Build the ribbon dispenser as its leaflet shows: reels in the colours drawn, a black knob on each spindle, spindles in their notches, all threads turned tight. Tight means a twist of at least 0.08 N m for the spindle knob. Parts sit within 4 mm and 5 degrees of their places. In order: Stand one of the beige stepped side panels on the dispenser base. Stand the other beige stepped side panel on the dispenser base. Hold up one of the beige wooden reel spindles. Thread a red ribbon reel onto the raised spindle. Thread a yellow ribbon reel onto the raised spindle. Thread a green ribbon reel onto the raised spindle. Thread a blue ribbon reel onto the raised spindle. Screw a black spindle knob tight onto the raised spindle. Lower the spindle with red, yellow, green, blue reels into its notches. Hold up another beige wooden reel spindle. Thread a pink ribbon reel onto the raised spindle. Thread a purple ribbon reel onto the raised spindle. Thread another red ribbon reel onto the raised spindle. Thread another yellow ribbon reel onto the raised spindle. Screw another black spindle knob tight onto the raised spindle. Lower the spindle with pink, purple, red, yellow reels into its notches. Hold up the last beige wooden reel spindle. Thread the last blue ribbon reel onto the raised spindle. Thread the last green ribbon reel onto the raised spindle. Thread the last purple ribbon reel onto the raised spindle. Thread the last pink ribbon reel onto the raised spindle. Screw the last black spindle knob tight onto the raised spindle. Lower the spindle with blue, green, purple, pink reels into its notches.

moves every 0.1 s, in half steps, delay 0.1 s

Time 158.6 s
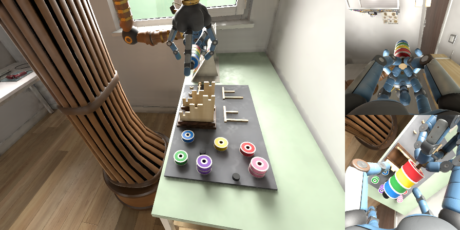C541 R512564409501600509598501478092t500444679i646500658m500556679r357500660e502474301 L516563429482498402569571486016t500518678i517500678m500483678r482500678e426567521

hold
hold
hold
Rt500505500m500494500r497500497 Lm501521488r526504483
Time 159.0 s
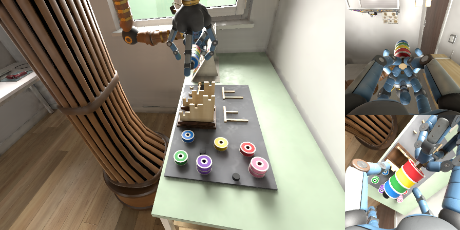C541 R512564409501600509598501478092t500444679i646500658m500556679r357500660e502474301 L516563429482498402569571486016t500518678i517500678m500483678r482500678e426567521

Rt500511500m500489500
Rt500511500m500488500
Rt500512500m500488500
Rt500511500m500488500
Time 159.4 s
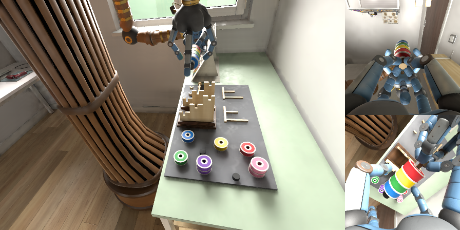C541 R512564409501600509598501478071t500455679i646500658m500545679r358500661e502474301 L516563429482498402569571486016t500519678i517500678m500483678r482500678e426567521

Rt500512500m500488500
Rt500502499i500500501m500495498r497500497
Rt500505498i496500504m500490496r499500499
Rt500510495i493500506m500484492r503500502
